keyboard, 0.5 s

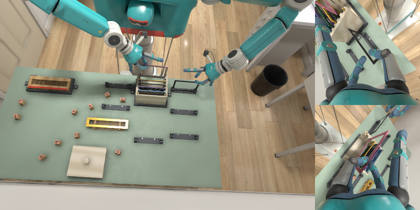R 10 737 494, 58 82 -2, -4 0 -100, 0, tips 0 -5 122, 81 0 120, 0 5 122, -81 0 120. L 263 829 492, -57 82 3, 5 0 100, 12, tips 0 13 123, 96 0 109, 0 -13 123, -97 0 108. Base. Camera 957, 8 92 38, 100 -8 0

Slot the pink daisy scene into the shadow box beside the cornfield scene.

R> d4 f6 s1 k1
